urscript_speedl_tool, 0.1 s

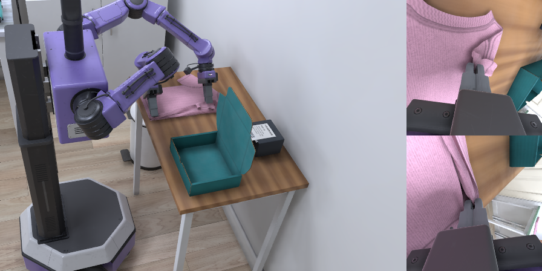R -52 1129 1334, 25 63 -73, 21 -77 -60, 4. L 168 1125 1449, 20 80 -56, 26 -60 -76, 4. Base. Camera 1151, 9 67 73, 99 -13 0

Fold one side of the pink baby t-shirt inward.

speedl(in_tool([0.000, 0.000, 0.000, 0.00, 0.00, 0.00]), a=5) # right
rq_move(240) # right
speedl(in_tool([0.002, -0.006, 0.001, 0.00, 0.00, 0.00]), a=5) # left
rq_move(240) # left
set_base([0.000, 0.000, 0.00])
